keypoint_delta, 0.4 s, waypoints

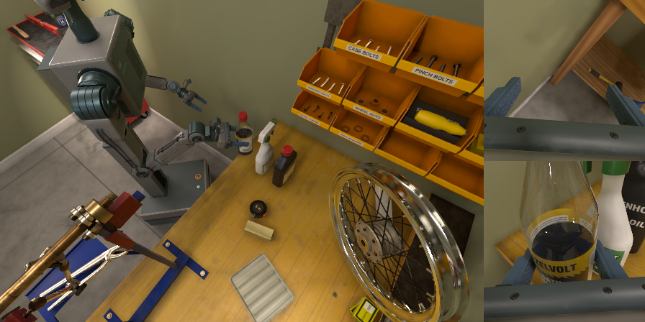R -32 805 626, 93 35 11, 11 0 -99, 68. L -313 1058 1086, 79 53 -31, -12 -36 -92, 110. Camera 1852, -5 85 53, 100 6 0

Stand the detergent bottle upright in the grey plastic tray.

R481483378527499390451498408 L499500499501499501501499501
